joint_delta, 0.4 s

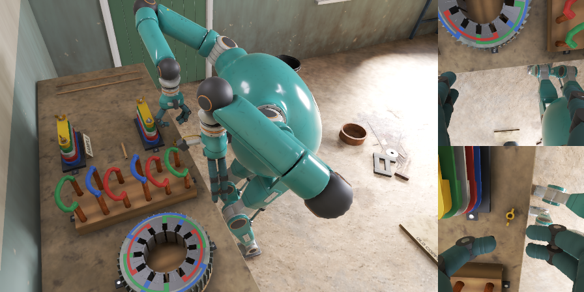R joints 141 54 -92 133 -71 71 88, 322 -51 103, 1 0 -100, -96 -28 -1, 32, tips 0 -25 129, 12 24 131, -12 24 131. L joints 127 121 -56 130 -47 113 -41, 269 357 271, 0 0 -100, 0 -100 0, 126, tips 0 75 145, 12 -74 147, -12 -74 147. Torso joints 372. Base. Camera 391 832 846, -20 -69 -70, -97 25 3

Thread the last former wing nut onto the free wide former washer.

R444474471510415476368500t500500500i500500500m500500500 L500500500500500499500500 B500500500
